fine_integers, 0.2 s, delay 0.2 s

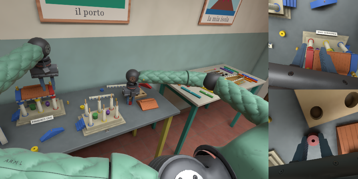R 758 200 15, 0 0 -100, 18 -98 0, 26. L 665 660 211, 0 0 -100, -17 98 0, 32. Camera -58 411 651, 82 -23 -53, -21 -97 9
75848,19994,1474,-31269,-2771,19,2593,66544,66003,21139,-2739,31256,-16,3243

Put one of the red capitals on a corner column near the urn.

75800,20181,4419,-31263,-2769,9,7,66546,66006,21137,-2739,31258,-17,3243
